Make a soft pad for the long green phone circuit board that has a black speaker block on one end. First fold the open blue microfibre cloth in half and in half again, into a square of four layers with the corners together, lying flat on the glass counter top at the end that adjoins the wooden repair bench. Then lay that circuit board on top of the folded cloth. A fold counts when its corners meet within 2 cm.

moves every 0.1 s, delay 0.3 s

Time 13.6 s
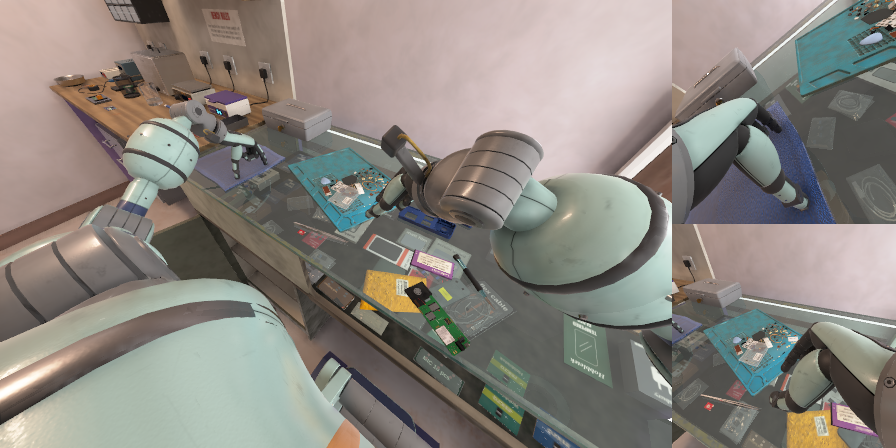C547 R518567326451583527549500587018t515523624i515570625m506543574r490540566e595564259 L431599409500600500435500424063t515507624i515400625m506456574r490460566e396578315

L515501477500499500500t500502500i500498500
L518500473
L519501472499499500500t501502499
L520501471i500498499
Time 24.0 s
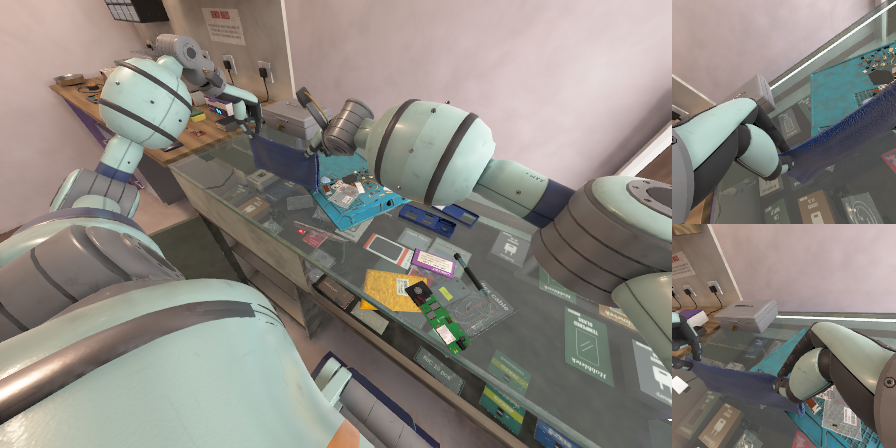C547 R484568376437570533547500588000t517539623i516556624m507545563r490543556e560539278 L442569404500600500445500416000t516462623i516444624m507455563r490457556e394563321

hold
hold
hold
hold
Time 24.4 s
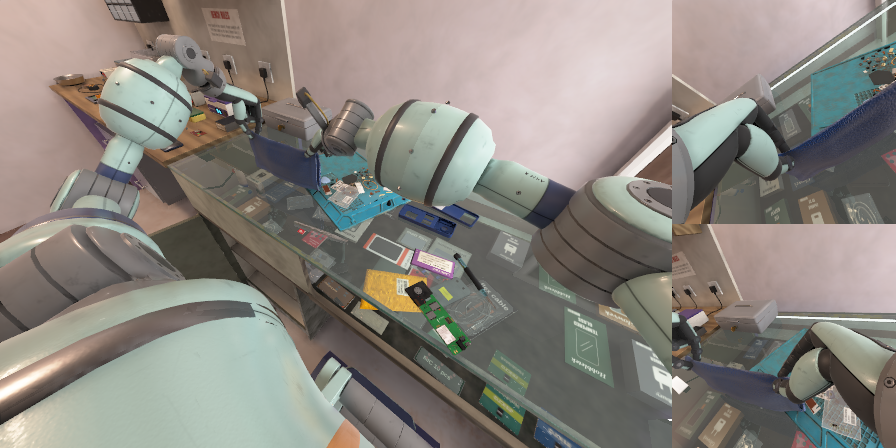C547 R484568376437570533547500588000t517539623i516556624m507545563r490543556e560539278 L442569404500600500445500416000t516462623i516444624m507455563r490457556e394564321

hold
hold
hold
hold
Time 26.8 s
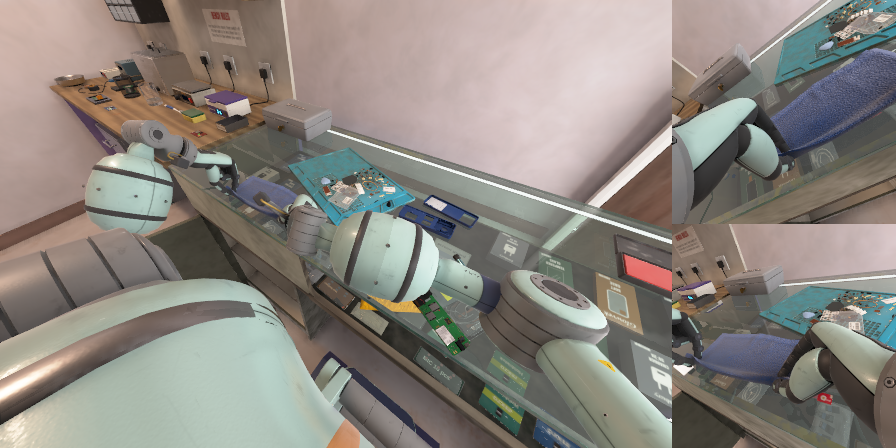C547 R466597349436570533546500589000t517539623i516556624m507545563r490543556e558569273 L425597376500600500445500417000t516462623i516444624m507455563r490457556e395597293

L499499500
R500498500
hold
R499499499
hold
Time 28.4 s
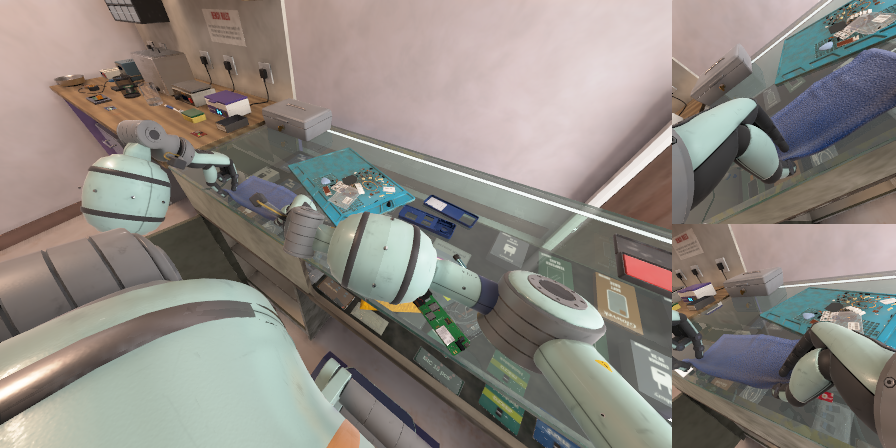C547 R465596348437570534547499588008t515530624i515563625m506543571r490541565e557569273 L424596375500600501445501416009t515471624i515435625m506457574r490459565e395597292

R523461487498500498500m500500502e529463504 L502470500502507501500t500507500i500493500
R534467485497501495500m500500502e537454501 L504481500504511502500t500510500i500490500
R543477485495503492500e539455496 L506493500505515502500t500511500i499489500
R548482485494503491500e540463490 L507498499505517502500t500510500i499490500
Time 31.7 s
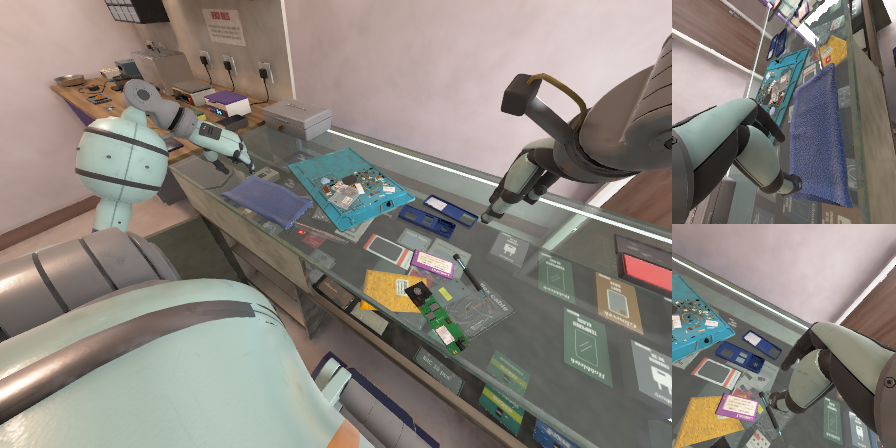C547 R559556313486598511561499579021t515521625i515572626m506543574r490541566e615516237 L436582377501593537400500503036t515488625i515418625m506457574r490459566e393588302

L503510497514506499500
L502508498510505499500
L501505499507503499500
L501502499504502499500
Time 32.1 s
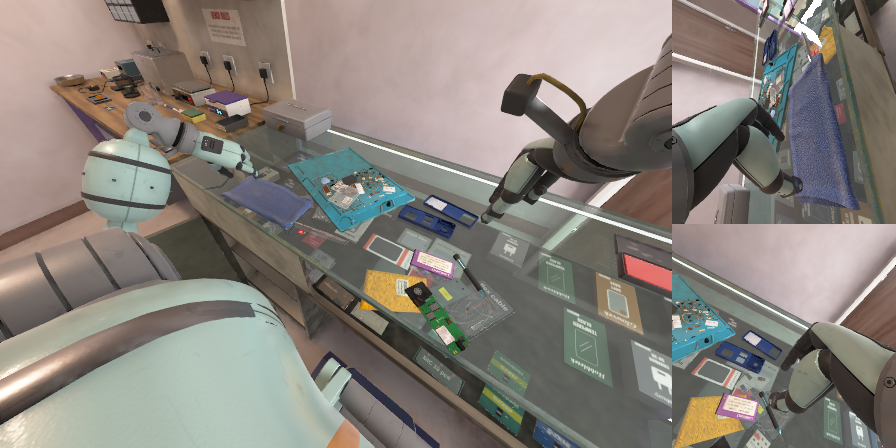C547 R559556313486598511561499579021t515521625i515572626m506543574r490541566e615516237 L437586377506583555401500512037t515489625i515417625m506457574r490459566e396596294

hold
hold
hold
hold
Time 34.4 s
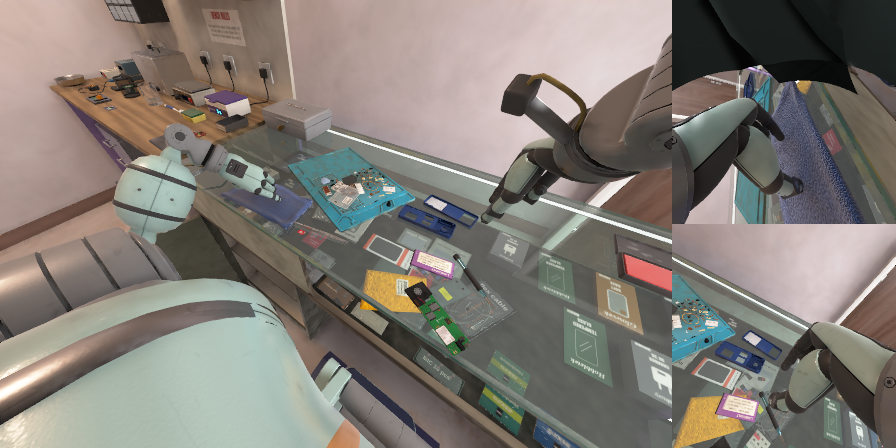C547 R559556313486598511561499579021t515521625i515572626m506543574r490541566e615516237 L452598371522585547410500543039t515491625i515416625m506457574r490459566e397597295

L499500499500501500500
L499502499
L500503499
L500503499
L499503499
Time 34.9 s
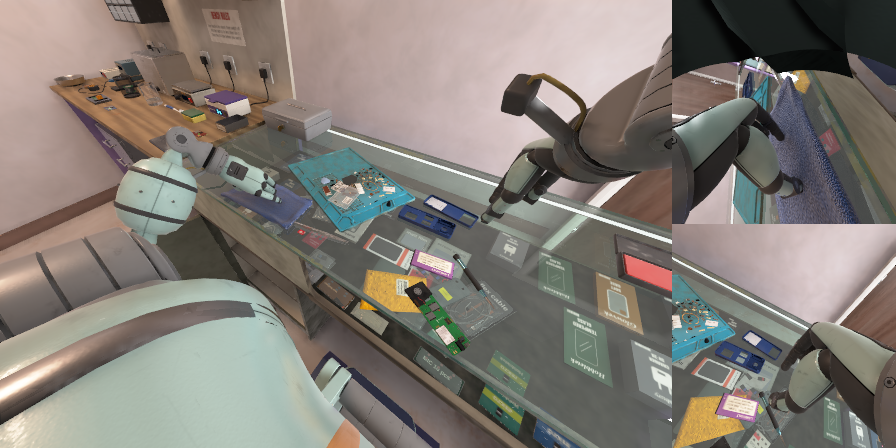C547 R559556313486598511561499579021t515521625i515572626m506543574r490541566e615516237 L452599371523585547410500543039t515491625i515416625m506457574r490459566e397597295

L499503499
Lt501497500i501503500
L500503499t501498500
Lt501491500i501510500m500500498r500500499
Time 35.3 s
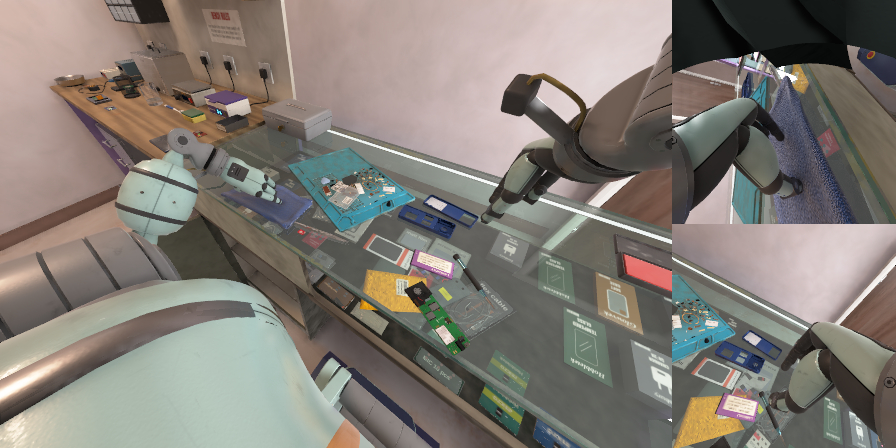C547 R559556313486598511561499579021t515521625i515572626m506543574r490541566e615516237 L452599371523585547410500543039t514491624i514416625m506457574r490459566e397597295

L499503499t502484499i502516499m500500497r500500497
Lt503481498i502518498
L499504499t503482497i502517497m500500497r500500497
Lt503486497i502514497m500500497r500500497
Lt502489498i501511498m500500497
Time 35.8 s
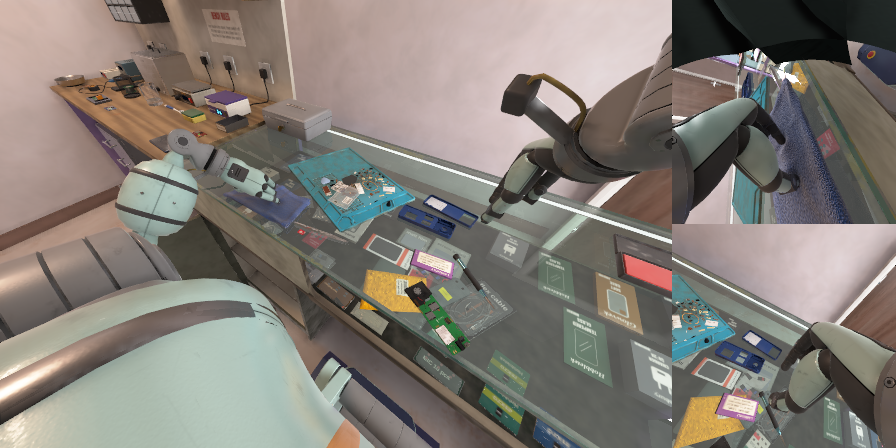C547 R559556313486598511561499579021t515521625i515572626m506543574r490541566e615516237 L452599371523585548410500543020t514478624i515429625m506457571r490459563e397598295

Lt502492498i501509498m500500497r500500497
Lt502493499i501508499m500500497r500499497
Lt502492498i501509498m500500497
L499504499i501509498m500500497r500499498
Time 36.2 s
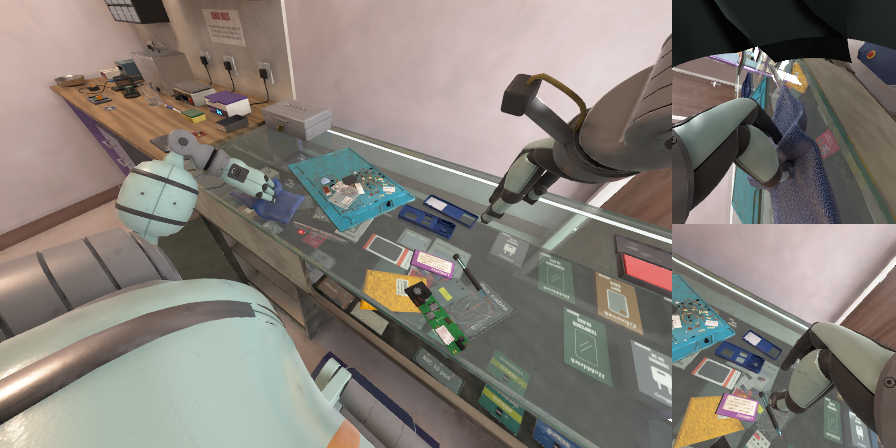C547 R559556313486598511561499579021t515521625i515572626m506543574r490541566e615516237 L452600371523585548410500543003t515466622i516440623m506457567r490459560e397598295

Lt502490498i502510497m500499498r500499498
Li502510497
Lt502489498m500499499r500499499
L499504500i501511497m500499499
hold
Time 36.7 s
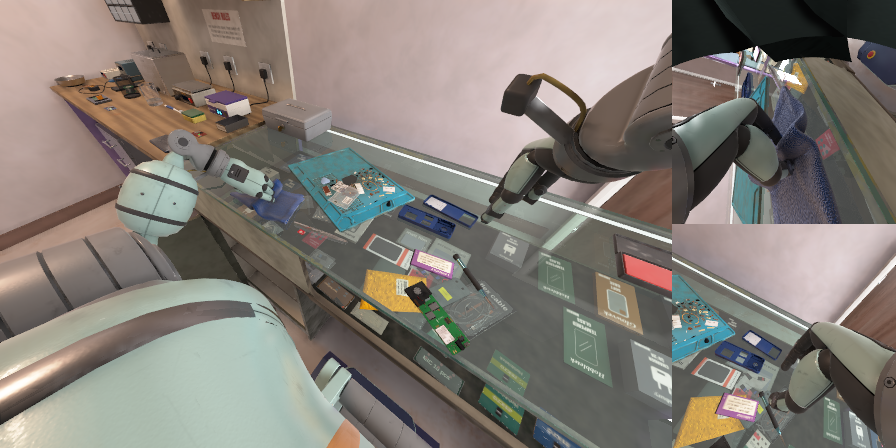C547 R559556313486598511561499579021t515521625i515572626m506543574r490541566e615516237 L452600371523585548410500543001t515465622i516441623m506456563r490457556e397598295

Lt502489496i502512496
Lt502488496i502513496
L499504500
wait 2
Li502513495
R500499499 L499502500
R507498493 L499494500
R516497484499500499500 L499484500
R526496475498500498500 L499474502
R532495468498500498500 L498468504
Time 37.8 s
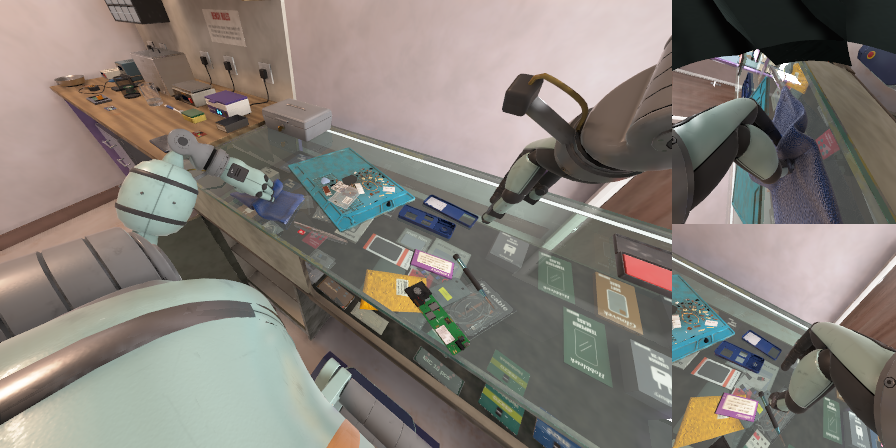C547 R560556312486598511561499579021t515521625i515572626m506543574r490541566e616517235 L452599371523585547410500543001t515465623i516442624m506455562r490457556e397597295

R535495465498500498500 L497463508
R536495465498500498500e518508453 L496459513
R536495466498499498500e514509453 L495460516500498500500
R537495466498499498500e511510452 L494464519500495500500
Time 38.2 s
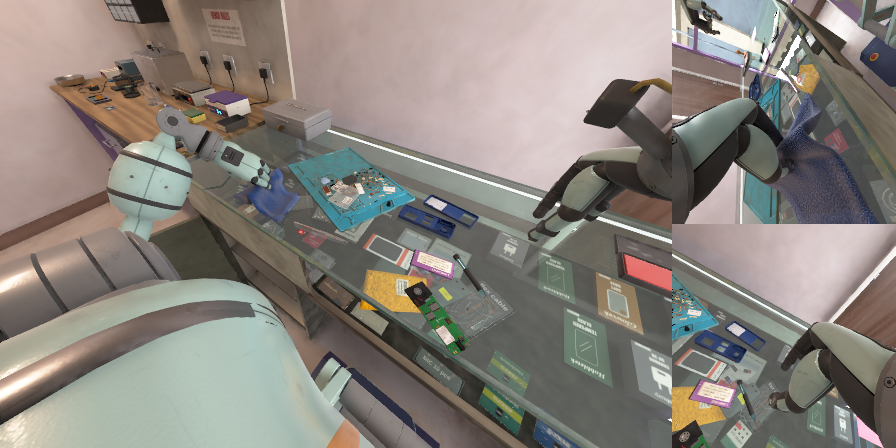C547 R574555300489599509561499579021t515521625i515572626m506543574r490541566e624518219 L451586373523585547410500543001t515465623i516442624m506455562r490457556e396590303

R537495465498500498500 L494477522500490500500
R536495465498500497500 L494490526501486500500
R536495466497500497500 L493498528501484500500t502487496
R536495466497500498500 L493499528500483500500
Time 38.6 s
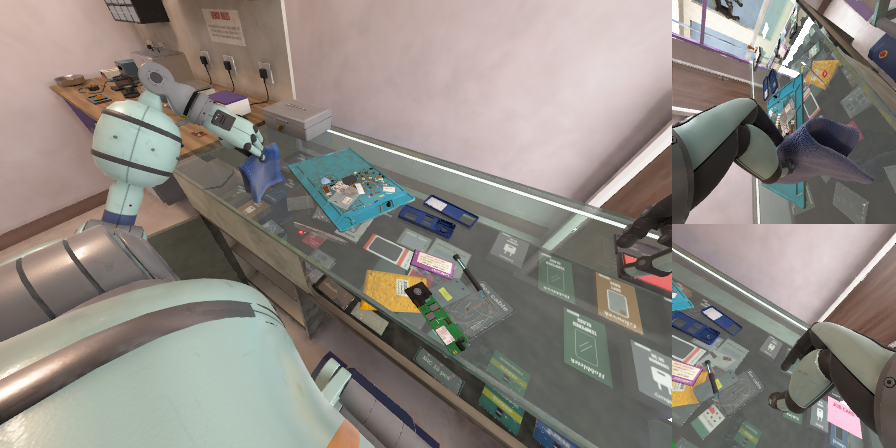C547 R590553285492600506560500580021t515521625i515572626m506543574r490541566e629521196 L449572382519586548407500536001t514465623i516442624m506455562r490457556e394579312

R537495466498500498500 L493499527500483500500
R537495466498500498500 L493499527501483500500i502513496
R535495467498500498500 L493499527501483500500
R532495469498500498500 L493499527501483499500
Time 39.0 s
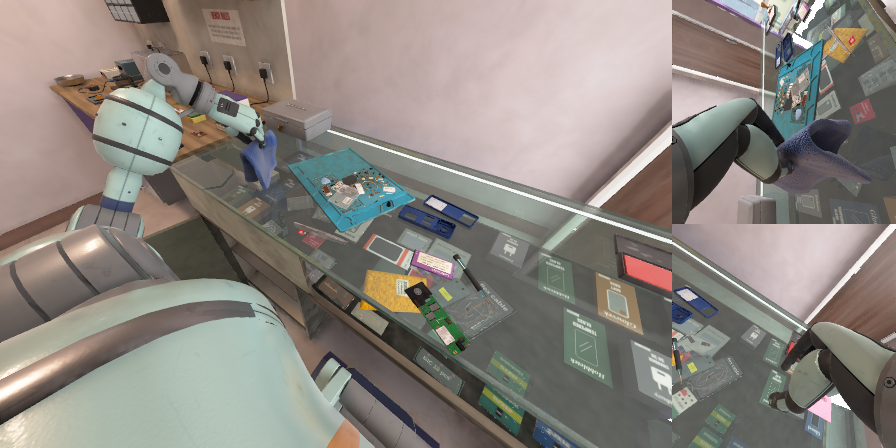C547 R607551270496600503560500580021t515521625i515572626m506543574r490541566e628527175 L446571395506586551401500512001t513465623i516443624m506455562r490457556e394575315

R525496476499500498500 L493499527501483500500t504485495i502513495
R516497484499500498500 L494500527501483500500
R508498492 L494500526501483500500
L493500526500483500500
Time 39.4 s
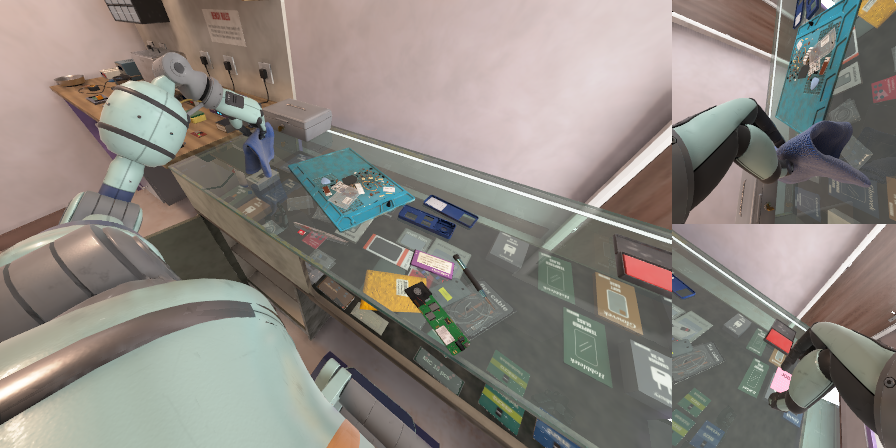C547 R621550258499600501560500580021t515521625i515572626m506543574r490541566e624531160 L443571408493586551401500486001t512466623i516444624m506455562r490457556e394570318

L492500526500483500500t505484495
L490500526501483500500e512483518
L490500526501482500500e519490521
L492499528501483500500e527497524
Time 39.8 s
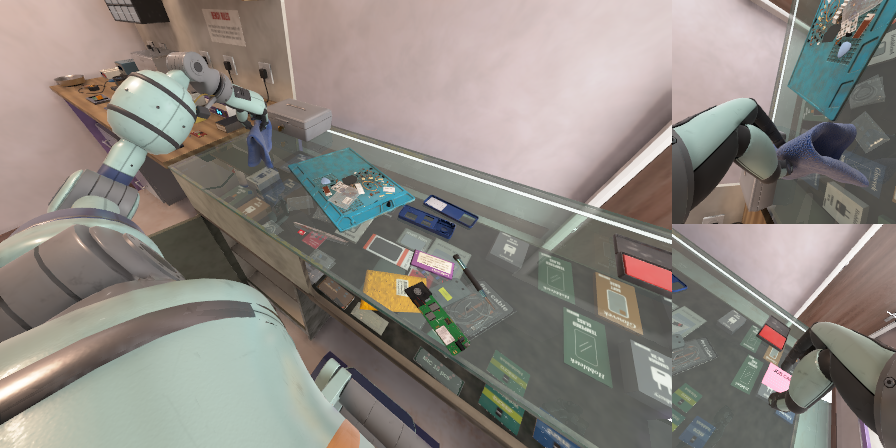C547 R623550256500600500560500580021t515521625i515572626m506543574r490541566e623532158 L440571421480586547408500462001t511466623i516445624m506455562r490457556e394561322

L493498528501483500500
L495499528501483500500
L495499528501484500500i502511496
L496499526501485500500
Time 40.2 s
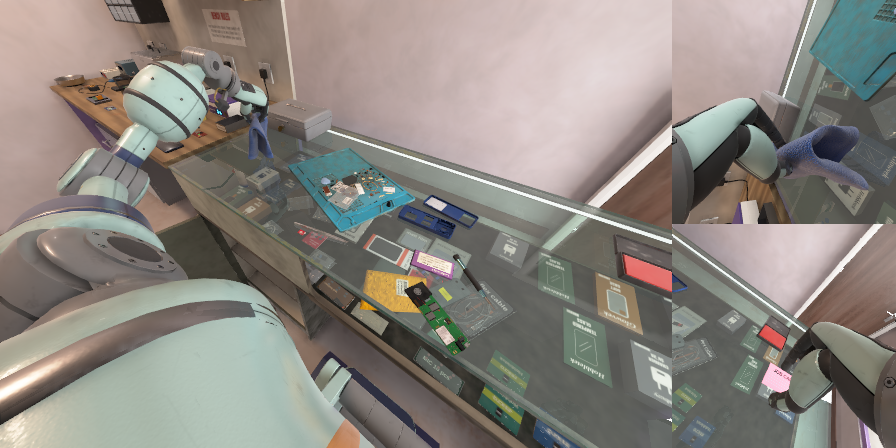C547 R623550256500600500560500580021t515521625i515572626m506543574r490541566e623532159 L436571434469586540421500439001t510466624i517446623m506455562r490457556e401558330

R499499498 L497498519501487500500
L498498513500491501500t507483495
L499499505500496501500
Li501511496
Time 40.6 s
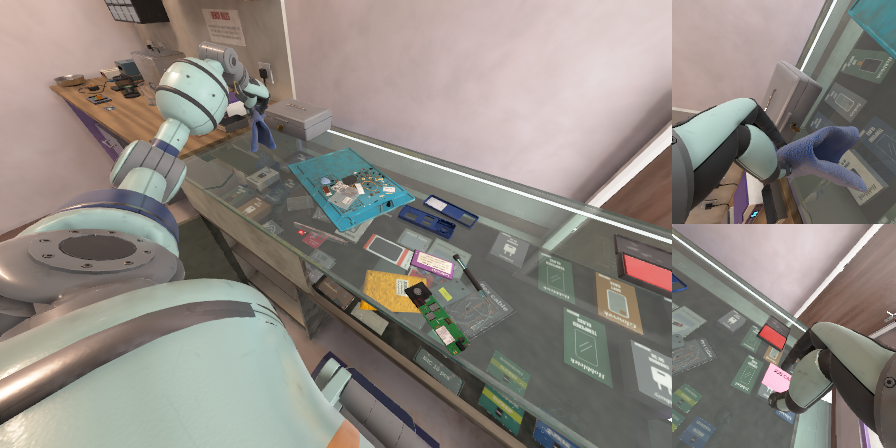C547 R623550256500600500560500580021t515521625i515572626m506543574r490541566e623532158 L433570445461586533436500423001t509467624i517446623m506455562r490457556e414558338

hold
hold
L499500498t507482495i502511496
hold
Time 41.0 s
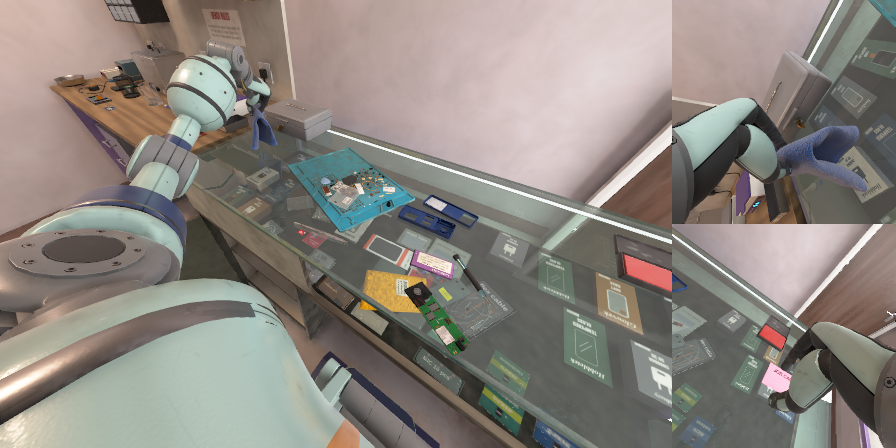C547 R623550256500600500560500580021t515521625i515572626m506543574r490541566e623532158 L433570447459586531439499421001t509467624i517447623m506455562r490457556e417557339

hold
Lt508481494i502512495
hold
Lt507481494
hold
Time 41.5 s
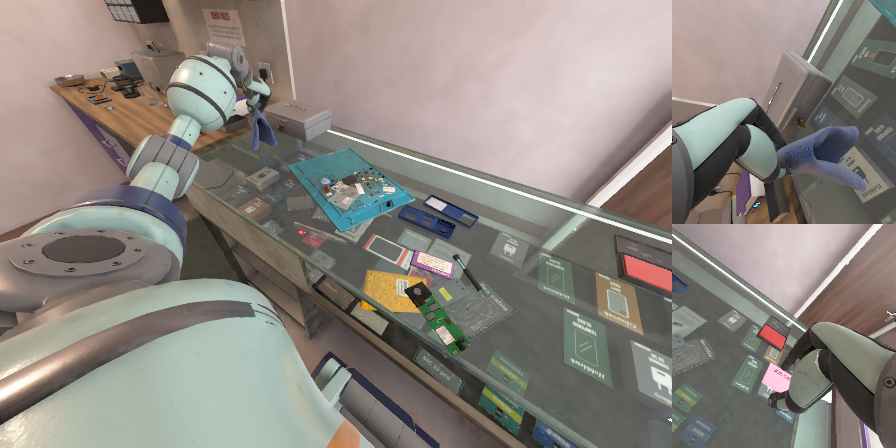C547 R623550256500600500560500580021t515521625i515572626m506543574r490541566e623532158 L433570447459586531439500421001t509466624i517447624m506455562r490457556e417557339

hold
hold
hold
hold
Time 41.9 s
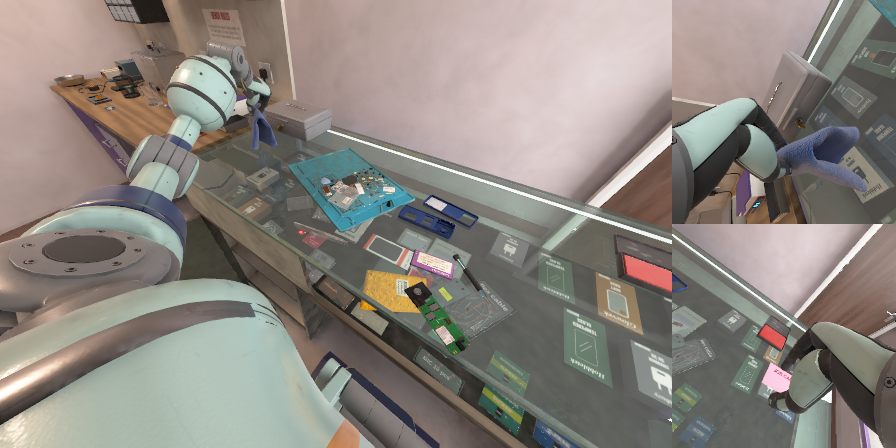C547 R623550256500600500560500580021t515521625i515572626m506543574r490541566e623532158 L433570447459586531439500421001t509466624i517447624m506455562r490457556e417557339

hold
L492506489
L485512480501499500500
L478515473
L475517469e462493476
L473519467e455470471
L475518467e460447473
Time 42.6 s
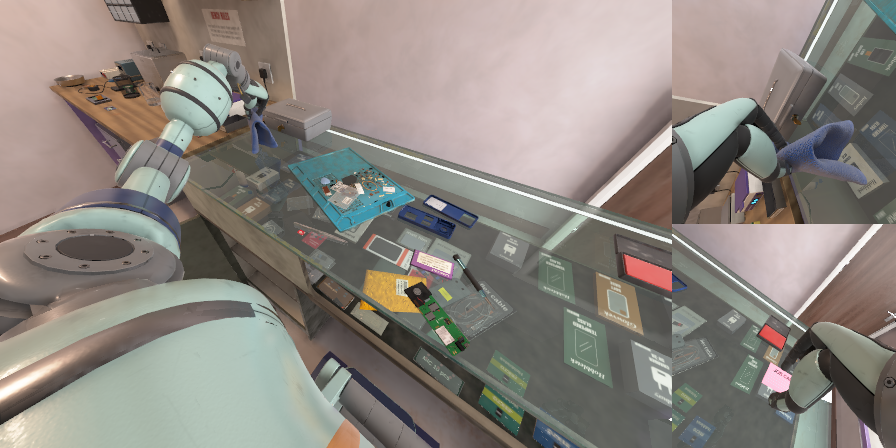C547 R623550256500600500560500580021t515521625i515572626m506543574r490541566e623532158 L430574442458585532439500420001t509466624i517447624m506455562r490457556e406559333

L477517468e475442478
L476517469e488452483
L478517472e496468489
L481517476e499482493
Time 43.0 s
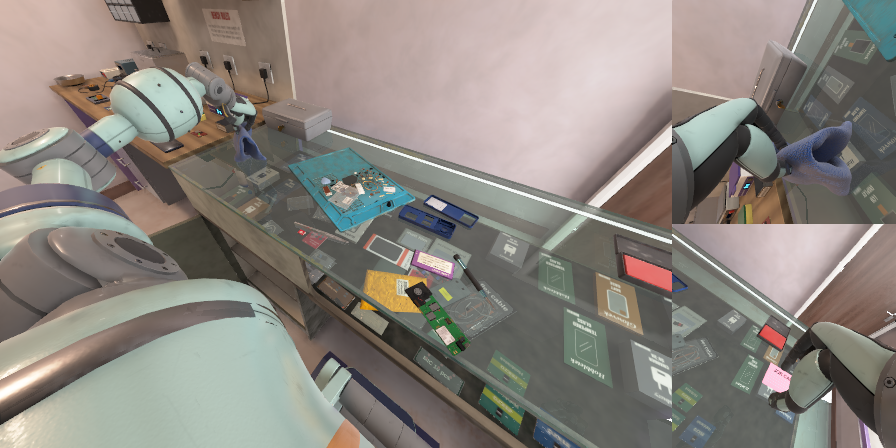C547 R623549256500600500560500580021t515521625i515572626m506543574r490541566e623532158 L421581430458585532439500420001t509466624i517447624m506455562r490457556e388533319

L483518477
L484517478
L485515479
L487513482
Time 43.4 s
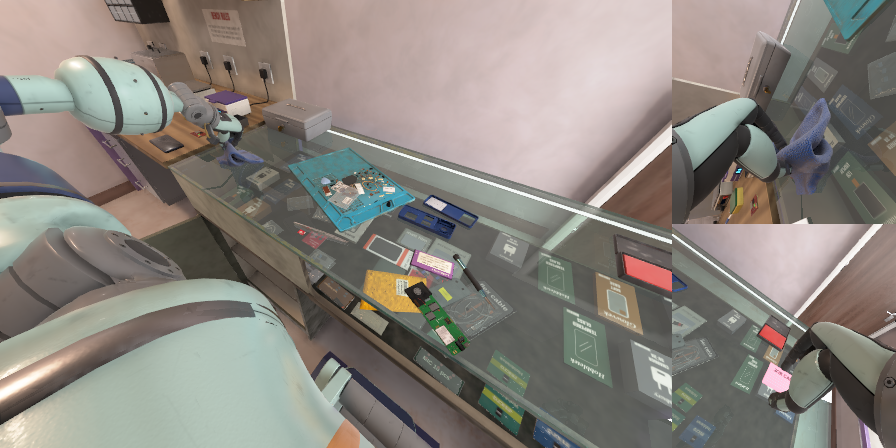C547 R623550256500600500560500580021t515521625i515572626m506543574r490541566e623532158 L412589419459585532440501420001t509466624i517447624m506455562r490457556e386517311

L491509487
L496504493
hold
hold
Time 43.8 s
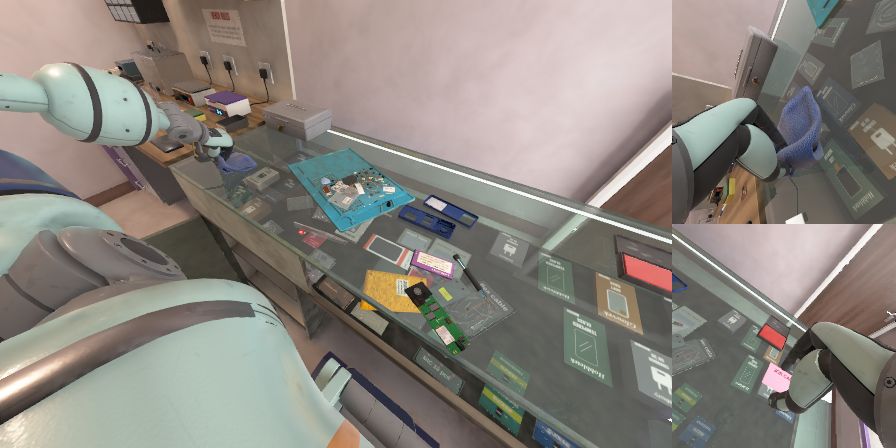C547 R623550256500600500560500580021t515521625i515572626m506543574r490541566e623532159 L406595412459585532439501421001t509466624i517447624m506455562r490457556e384513308

hold
Lt507485496i501508497m500500502r500501502
L498499498t506496499i499497500m500501507r500502506
L498498497t506499500i499494501m500500507r500501507
L498498497t506503500i498490501m500501509r500500507
L498497497t506501500i499494501r500501505
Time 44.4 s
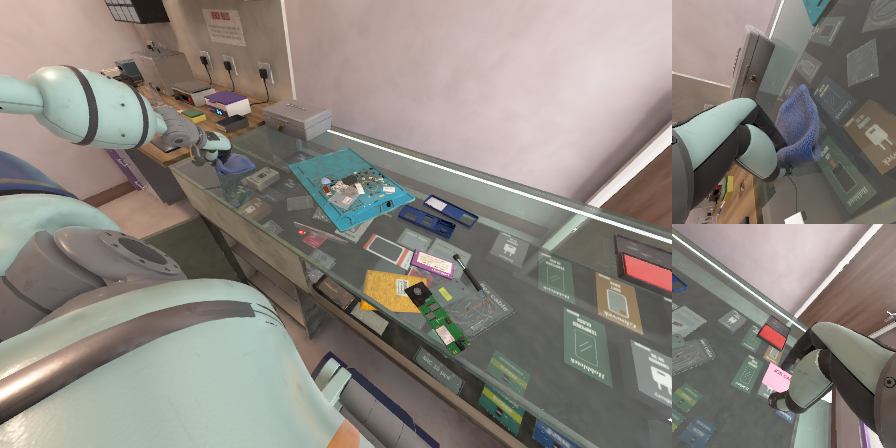C547 R623550256500600500560500580021t515521625i515572626m506543574r490541566e623532158 L406595411459585532439500420001t509467624i517446624m506455563r490458557e384513308

L498489496t504505500i498492501m500501504
L499480496500499500500t503503500m500500502
L502474498500495500500t500506500i499493500
L505475500500491500500t498507500i500494500
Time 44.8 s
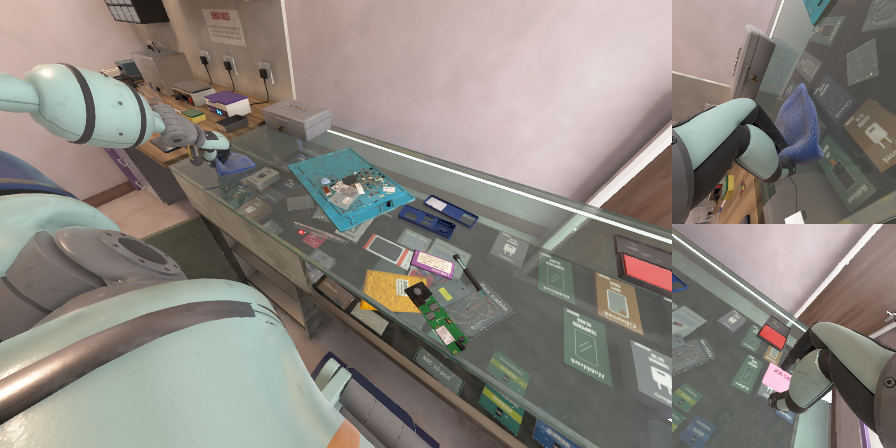C547 R623550256500600500560500580021t515521625i515572626m506543574r490541566e623532158 L405594410458585532439500420007t515469624i515437625m506457573r490459565e384511306

L509479504500488500500t498509500i500493500
L511484507500485500500t498510500i500492500
L512488507500484500500t499511500i500490500
L511488506500485501500t500511500i500490500
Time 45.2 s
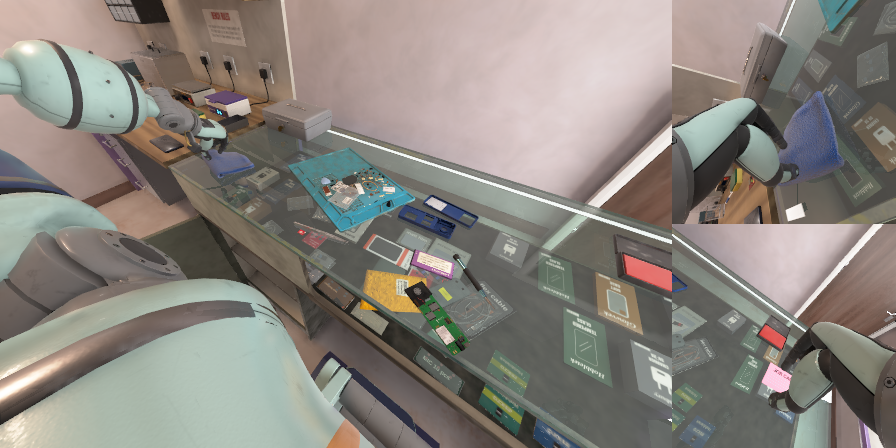C547 R623550256500600500560500580021t515521625i515572626m506543574r490541566e623532159 L406584410456585528447500415018t516476624i515429626m506456574r490460566e385508306

L509490504500489501500
L505493501501493500500
L502496499501496500500
hold
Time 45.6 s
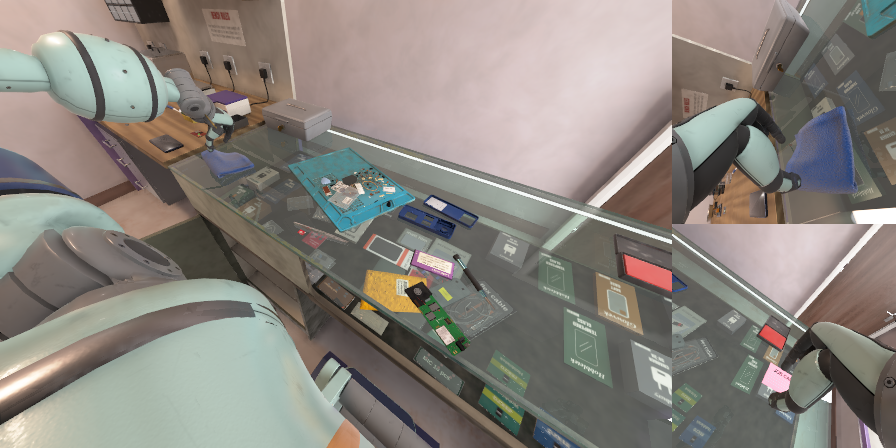C547 R623550256500600500560500580021t515521625i515572626m506543574r490541566e623532158 L412579413450585516468499405036t515488624i515418626m506456574r490460566e387514311

hold
hold
L500499500500497500500t500496500i500502500
L500499501500493500500t500494500i500504500
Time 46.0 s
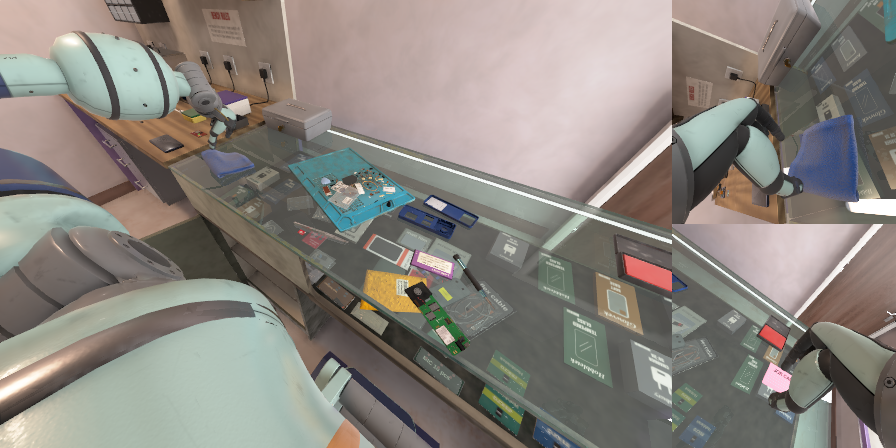C547 R623549256500600500560500580021t515521625i515572626m506543574r490541566e623532158 L413577414450585514473500404039t515491624i515416626m506456574r490460566e387515313

L499500502500491500500
L499499501501490500500t500496500i500504500e508530520
L496499500500488500500t500501500i500501500e511519519
L494499499500488500500t500496499i500506499m500500499r500500499e513511518
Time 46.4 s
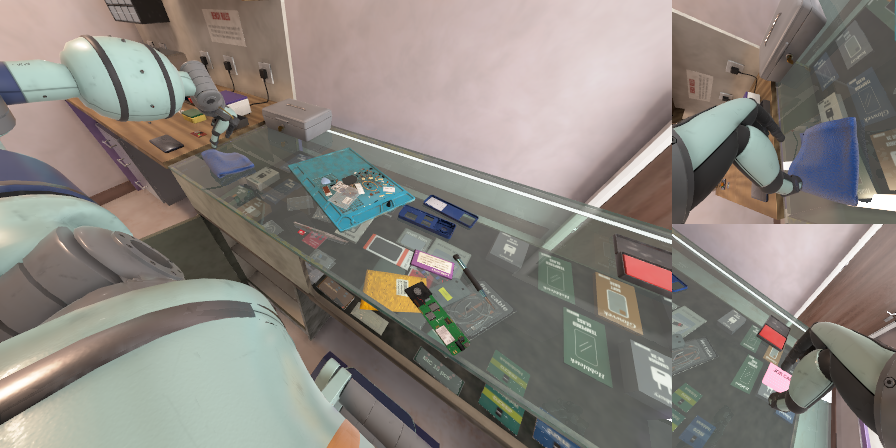C547 R623550256500600500560500580021t515521625i515572626m506543574r490541566e623532158 L413577415449585509482500402033t515486624i515419626m506456574r490460566e388520316

L493504497500489500500t500499500i500502500m500500499r499500500e510520516
L497500500501490499500t500498500i500503500r499500500e515500515
L497499502501488498500t500492499i501508499m500500499r500500499
L501496505502486499500t500499500i500501500m500500501r501500500
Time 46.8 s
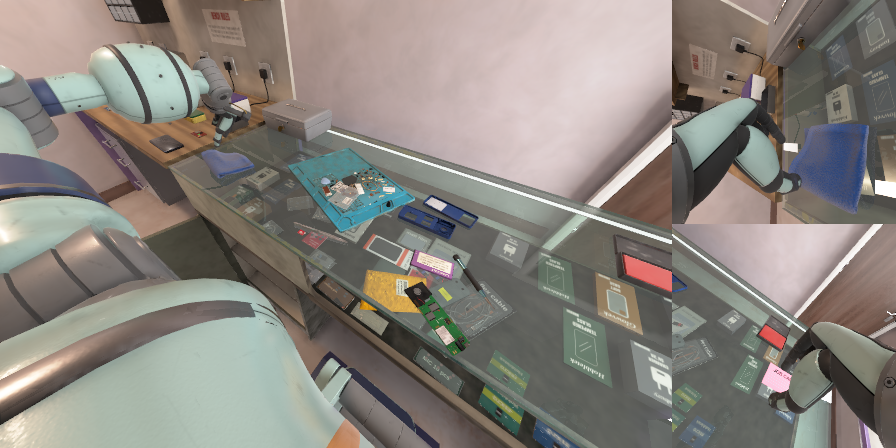C547 R623550256500600500560500580021t515521625i515572626m506543574r490541566e623532158 L412578417448585500500499400028t515483624i515424625m506456574r490460566e390529321

L502497506501484500500i500498500
L501499507501483499500r500500501
L499500507501483499500i500498500
L497500507500483499500
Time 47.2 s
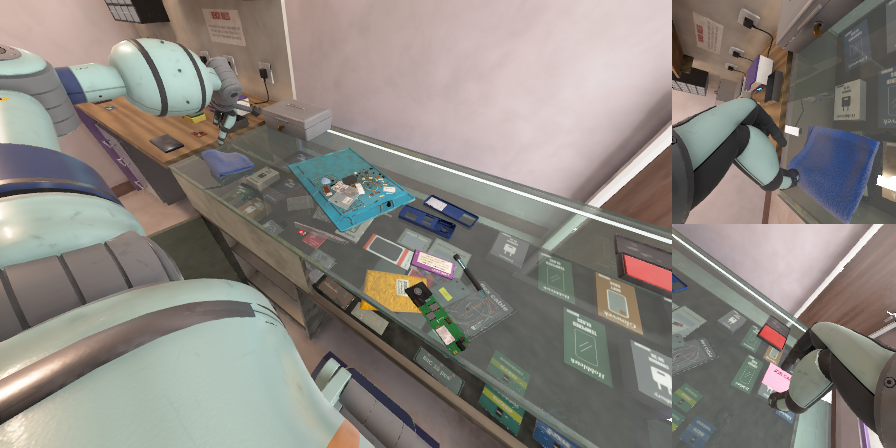C547 R623550256500600500560500580021t515521625i515572626m506543574r490541566e623532159 L413578420451586490521500402025t515481624i515426625m506457574r490460565e399519327

L498499506500483500500
L499498505501483500500
L499498505501484499500
L497499505500484499500
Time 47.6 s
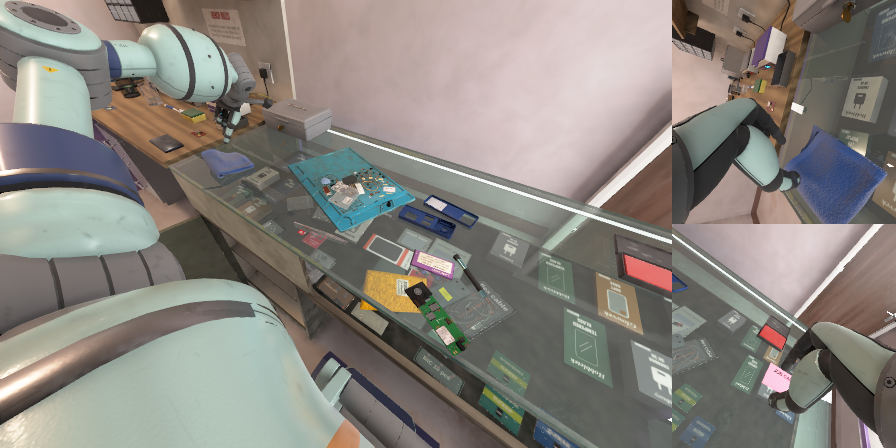C547 R623549256500600500560500580021t515521625i515572626m506543574r490541566e623532158 L413578423456587478545500411027t515482624i515424625m506456574r490460566e413514335

L497499503500487500500
L499498500500491500500
L499498498501495500500
L498498497
